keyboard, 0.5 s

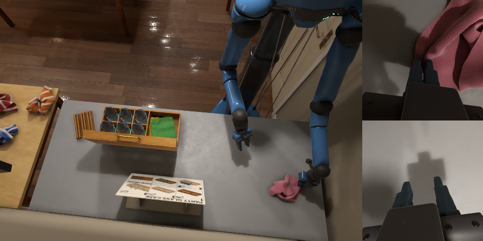R 351 1314 397, 24 87 -44, -87 0 -49, 40. L 687 1419 201, -4 99 -16, -96 1 27, 8. Base. Camera 2255, 0 92 39, 100 0 0

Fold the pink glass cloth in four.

L> r3 s2 z5
